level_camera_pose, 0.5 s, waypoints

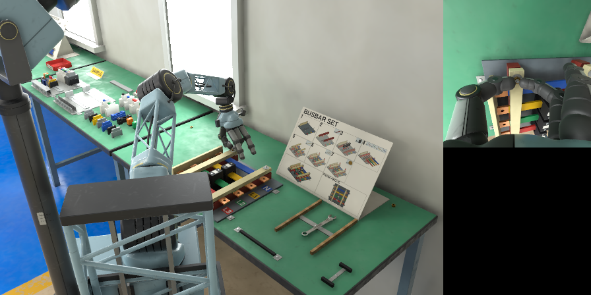R 11 996 1739, 13 98 -16, 62 -21 -76, 6, tips 0 -15 158, 30 99 175, 0 14 161, -30 94 176. Base. Camera 1066, -2 49 87, 100 4 0
R503749685513598484562479424006t500500500i500500500m500500500r500500500 B500500500

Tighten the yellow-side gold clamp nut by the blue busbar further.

R503749685513598484563479425008t500499500m500500501r500501500
